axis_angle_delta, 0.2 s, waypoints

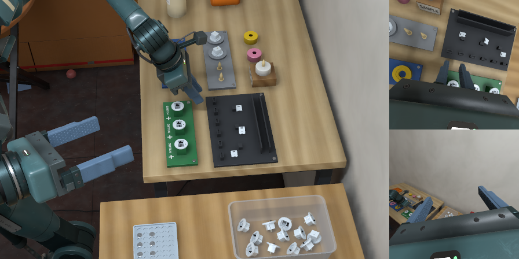R 401 -185 1281, 81 58 -7, 56 -74 37, 110. L 470 328 860, 44 8 -89, 17 -98 -1, 25. Base. Camera 592 -748 1946, -8 66 -75, 100 9 -3

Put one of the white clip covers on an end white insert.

right position: 0.1 0.0 0.0
left position: 5.4 0.5 -0.1; rotation: -0.18 0.98 0.00 9.7
base: 0.0 0.0 0.0
